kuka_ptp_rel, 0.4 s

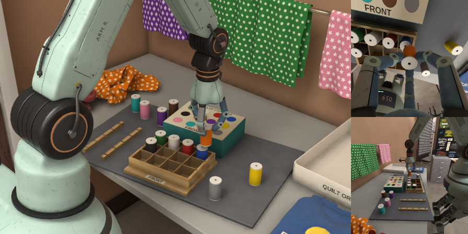R joints 3 23 115 0 34 96, 427 -20 925, 1 0 -100, -15 -99 0, 27, tips 0 -21 146, 18 10 146, -19 11 146. Torso joints 286. Base. Camera -447 -712 1603, 64 59 -50, 68 -74 0

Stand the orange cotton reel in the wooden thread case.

PTP_REL {A1 -10.08, A2 -3.15, A3 8.25, A4 -3.02, A5 -4.84, A6 28.46}
GRIP(12.0)
